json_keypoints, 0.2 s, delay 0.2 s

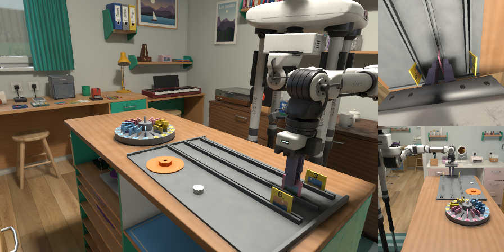R 728 216 53, 1 0 -100, -97 24 -1, 14. Base. Camera 1288 346 336, -74 -60 -29, -63 77 2
{"arm": {"points": [727.5, 215.3, 172.9, 744.8, 211.6, 53.0, 711.9, 219.7, 52.8]}, "base": [0.0, 0.0, 0.000]}

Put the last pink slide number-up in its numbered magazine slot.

{"arm": {"points": [727.5, 215.1, 173.1, 738.1, 213.2, 53.2, 718.7, 217.9, 53.0]}, "base": [-0.1, 0.1, 0.000]}
